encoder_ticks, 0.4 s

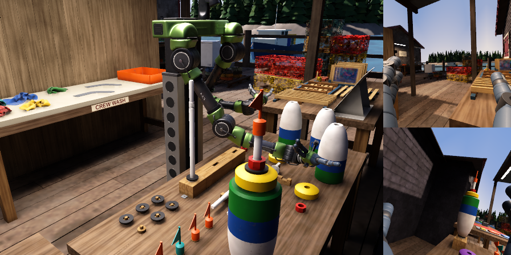R joints -19 26 52 64 51 -14, 727 -198 229, 39 -74 56, -91 -21 36, 126, tips 0 -86 138, 12 86 139, -12 86 139. L joints 0 -42 135 -102 -74 160, 178 441 311, -39 84 38, 88 46 -12, 126, tips 0 75 145, 12 -74 147, -12 -74 147. Torso joints 518. Base. Camera 990 -1334 726, -58 74 -34, 79 61 -1
1830,2342,2641,2780,2623,1888,126,0,-86,138,12,86,139,-12,86,139,2047,1573,3581,887,1205,3871,126,0,75,145,12,-74,147,-12,-74,147,518,0,0,2048

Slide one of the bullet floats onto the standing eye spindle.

1916,2300,2674,2385,2480,1880,126,0,-88,137,12,86,138,-12,86,138,2047,1573,3581,887,1205,3871,126,0,75,145,12,-74,147,-12,-74,147,518,0,0,2048
